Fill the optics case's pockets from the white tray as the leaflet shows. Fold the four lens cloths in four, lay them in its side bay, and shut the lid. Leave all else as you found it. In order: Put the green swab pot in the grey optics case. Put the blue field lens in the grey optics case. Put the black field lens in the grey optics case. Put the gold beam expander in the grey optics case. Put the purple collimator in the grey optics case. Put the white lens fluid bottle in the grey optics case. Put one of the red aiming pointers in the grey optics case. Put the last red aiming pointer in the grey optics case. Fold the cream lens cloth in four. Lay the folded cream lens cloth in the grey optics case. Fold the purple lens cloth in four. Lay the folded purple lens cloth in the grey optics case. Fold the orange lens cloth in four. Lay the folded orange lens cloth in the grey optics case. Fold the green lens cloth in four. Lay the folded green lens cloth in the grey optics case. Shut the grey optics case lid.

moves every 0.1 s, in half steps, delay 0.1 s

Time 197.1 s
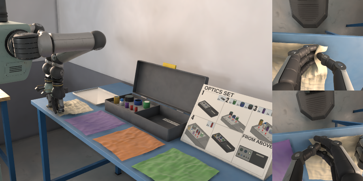C519 R392660634500600500438500578000t500498642i523499643m500514648r477499643e450553609 L371662664500600500438500578001t500506642i523489645m500487646r477490645e337553718

Lm500504499
hold
Lt500498500r500502500
hold
R499498498 L499496498i500501500
R499496498 L499492498i500502500m500505499
R502492499 L499486498t500498499
R503490500 L499482498t500497499r500502499
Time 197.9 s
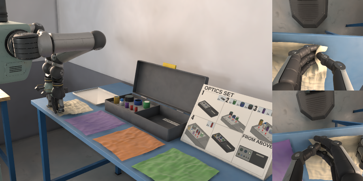C519 R392659634500600500438500578000t500498642i523499643m500514648r477499643e450552609 L371661664500600500438500578000t500506642i523490646m500488647r477491645e337552718

R503488500 L500478497i500502499m500505498r500502500
R501486502 L500478497
R500490500 L499486498
L499494498
